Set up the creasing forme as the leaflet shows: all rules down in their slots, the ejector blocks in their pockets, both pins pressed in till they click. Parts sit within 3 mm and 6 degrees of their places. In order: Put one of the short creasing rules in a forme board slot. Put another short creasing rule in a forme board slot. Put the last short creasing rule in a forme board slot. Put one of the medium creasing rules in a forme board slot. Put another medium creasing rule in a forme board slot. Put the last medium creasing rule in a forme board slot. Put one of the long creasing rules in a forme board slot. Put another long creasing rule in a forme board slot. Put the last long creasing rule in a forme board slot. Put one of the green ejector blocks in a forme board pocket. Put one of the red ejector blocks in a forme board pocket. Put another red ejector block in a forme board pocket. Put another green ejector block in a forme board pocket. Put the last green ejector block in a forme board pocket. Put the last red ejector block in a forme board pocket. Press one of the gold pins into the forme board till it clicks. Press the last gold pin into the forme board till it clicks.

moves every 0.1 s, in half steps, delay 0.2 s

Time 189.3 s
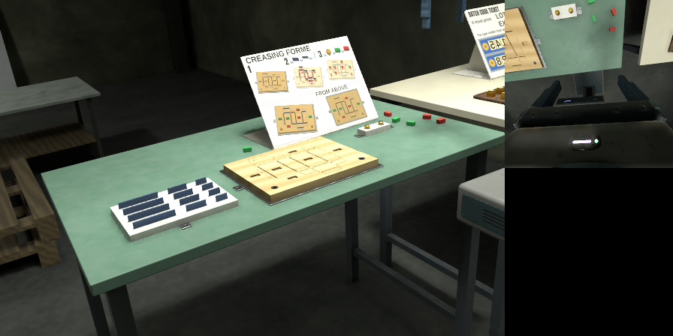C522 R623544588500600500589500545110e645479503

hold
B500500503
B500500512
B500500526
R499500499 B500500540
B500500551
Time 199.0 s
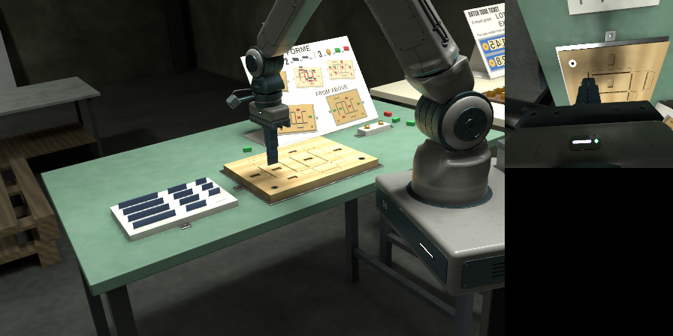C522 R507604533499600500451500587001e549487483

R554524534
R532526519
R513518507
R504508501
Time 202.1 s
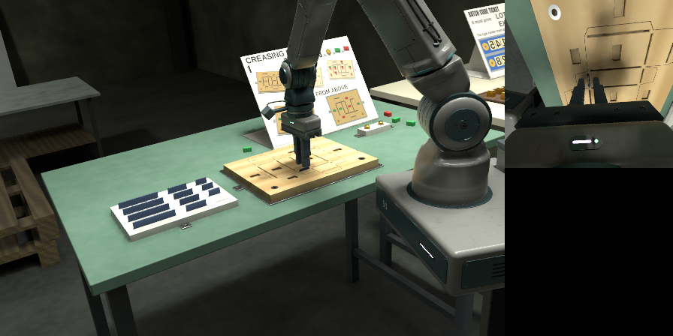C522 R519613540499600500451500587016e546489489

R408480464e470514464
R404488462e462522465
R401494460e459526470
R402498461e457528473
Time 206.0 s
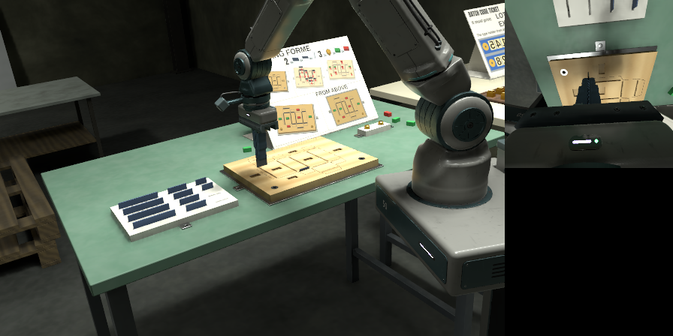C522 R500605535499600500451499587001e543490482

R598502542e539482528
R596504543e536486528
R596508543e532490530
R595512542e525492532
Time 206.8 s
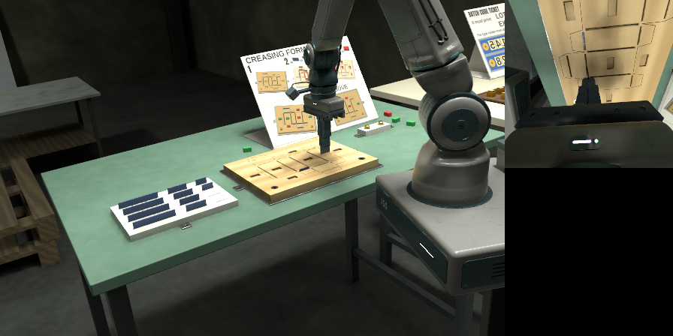C522 R540609552499600500451499587001e556485495

R510512504
hold
hold
hold
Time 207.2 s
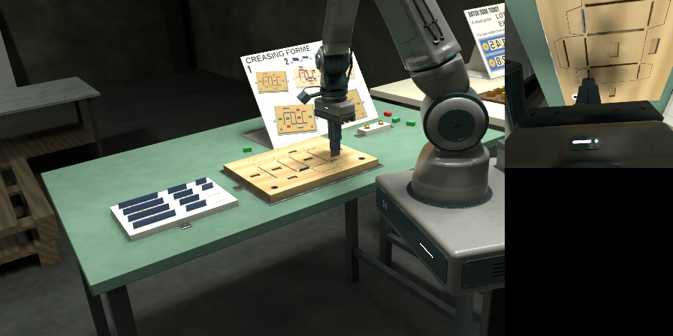C522 R544612554499600500451499587001e555486498

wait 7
R500508500
R500514500
R500516500
R499514499
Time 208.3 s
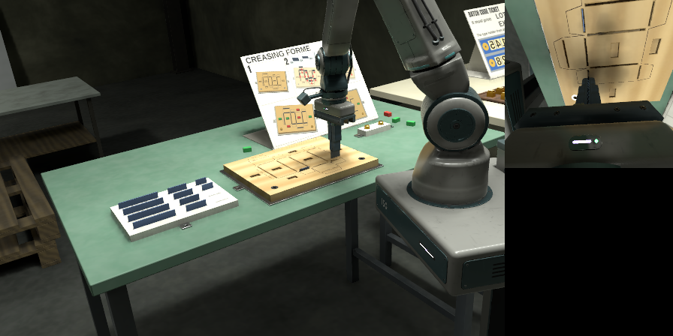C522 R544613554499600500451499587001e554486499

R500518500
R500524500
R500520500
R500510500500500500515
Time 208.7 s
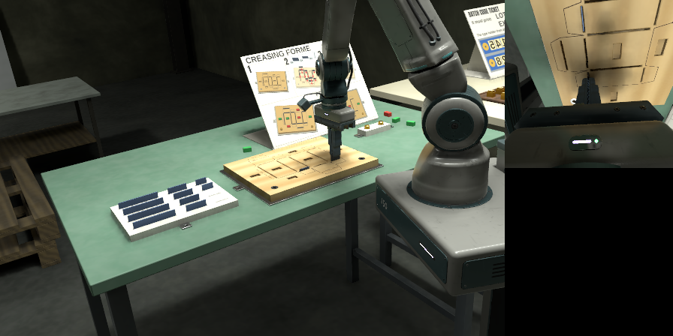C522 R543617554499600500451499587001e551488502

hold
hold
hold
hold
hold
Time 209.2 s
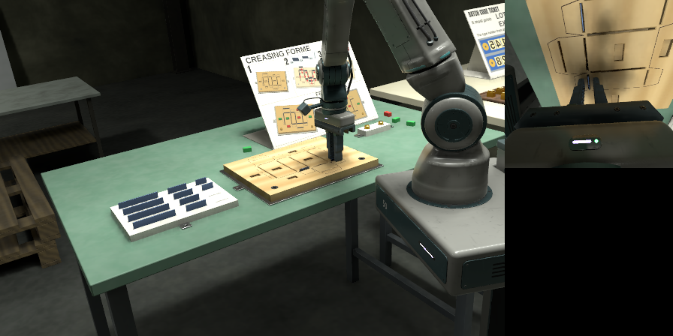C522 R543619554499600500451499587016e550489503

R496484499
R487468496
R458460486
R430464478
R407472474e479504458
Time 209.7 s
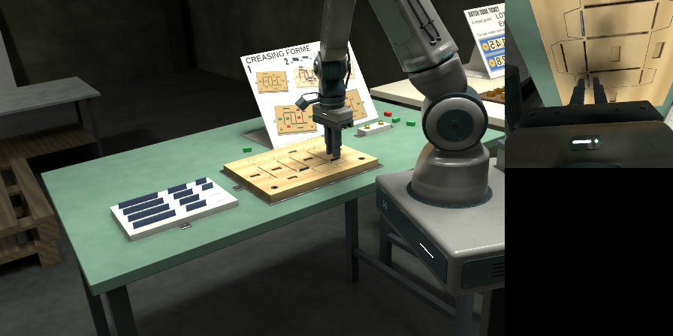C522 R540613552499600500451499587016e553487498

R400480470e468510462
R397486467e463514466
R398492468
R397494470
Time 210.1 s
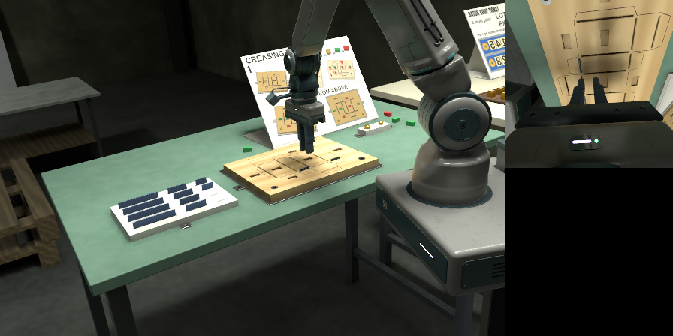C522 R519608546499600500451499587016e547488490

R396496468
R396500468
R396502468e450534475
R396504468e450538475
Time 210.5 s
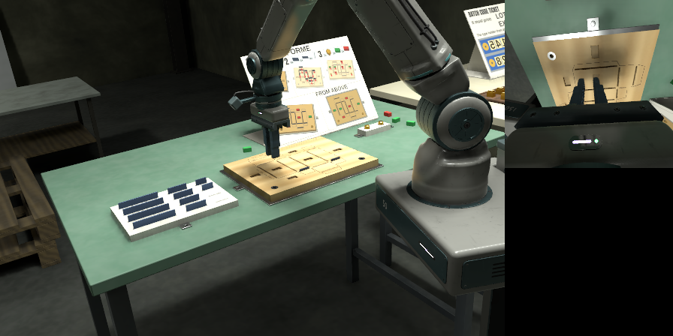C522 R497607540499600500451499587016e538493485

R397506467e450540481
R398510468e449544485
R400516470
R414522475
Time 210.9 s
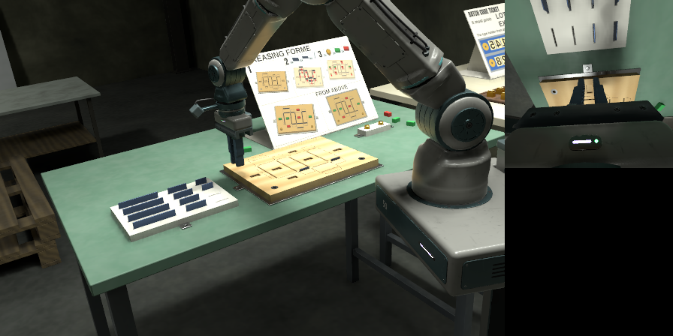C522 R475609533499600500451500587016e526502480

R434528480
R463532490
R487532496
R499522501
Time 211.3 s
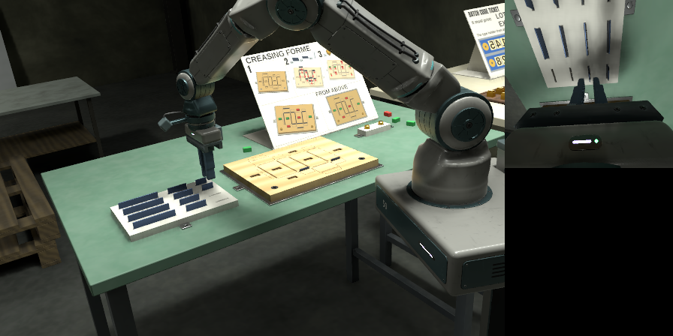C522 R460614529499600500451500587016e518511479

R501510501
hold
hold
hold
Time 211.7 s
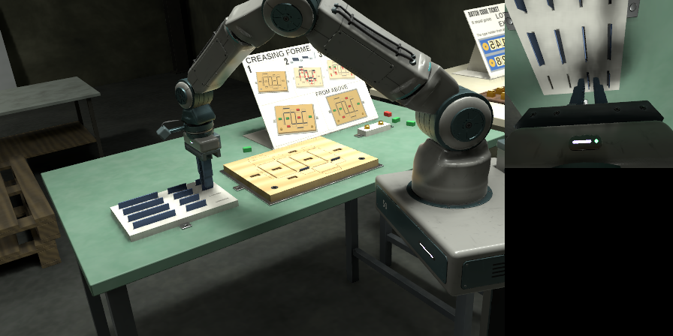C522 R460617529499600500451499587016e517512480

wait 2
R500500500500502500484
hold
R500500500500500500500
hold
R500492500
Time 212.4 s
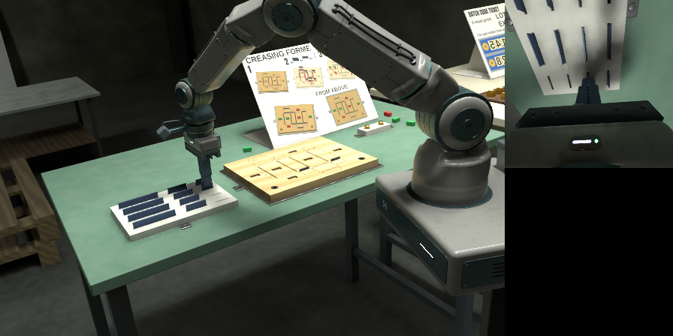C522 R460617529499600500452499587001e517512480

R500476500
R506462505
R519456515
R539458531e526472505
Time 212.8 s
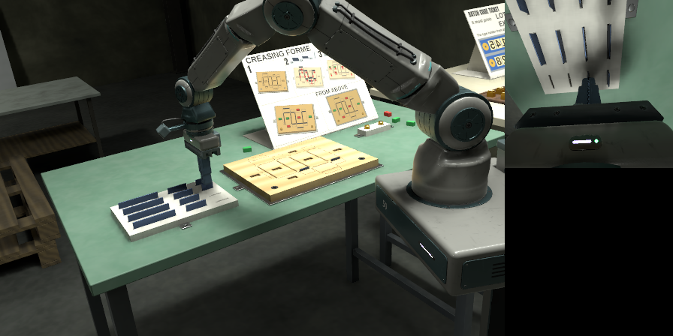C522 R460614529499600500451499587001e519510480

R561468546
R576478557
R580484564
R582490565
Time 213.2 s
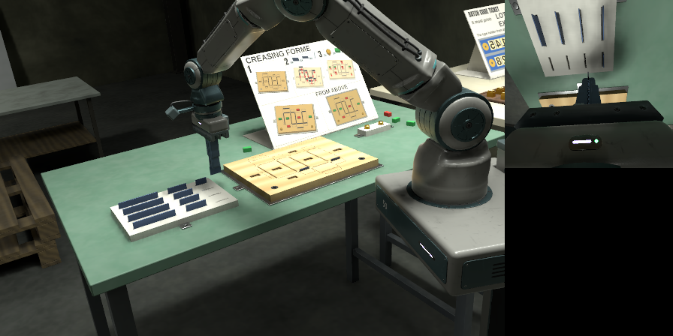C522 R470606536499600500451499587001e525503483

R583496564
R583500564e522484532
R583504564e518490533
R580512561e517494538
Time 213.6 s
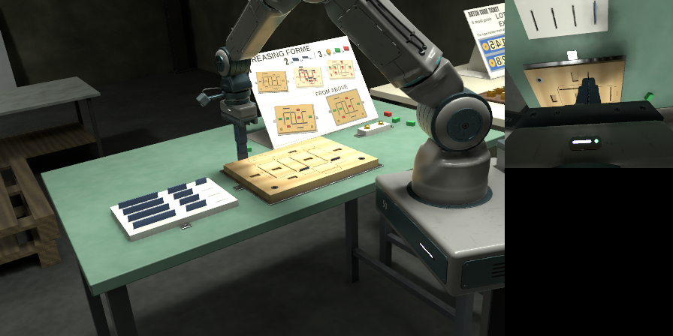C522 R488605550499600500451499587001e532498490

R576518560e513498542
R561522546e506502538
R538526530e498506528
R520522513e495508517
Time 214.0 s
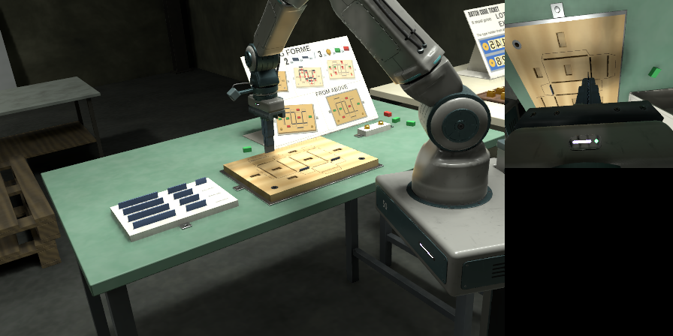C522 R504608563499600500451499587001e534497499

R507512507
R501504501
hold
hold
